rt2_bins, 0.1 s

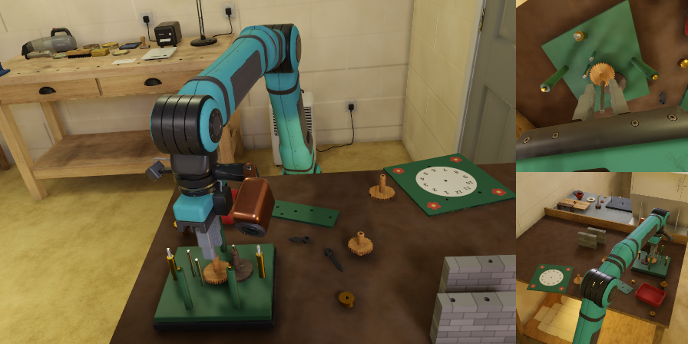R 842 -57 1004, 0 0 -100, -100 5 0, 24. Base. Camera 1335 164 1453, -83 -21 -51, -19 98 -10

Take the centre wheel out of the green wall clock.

0 128 128 126 128 128 128 201 128 128 128
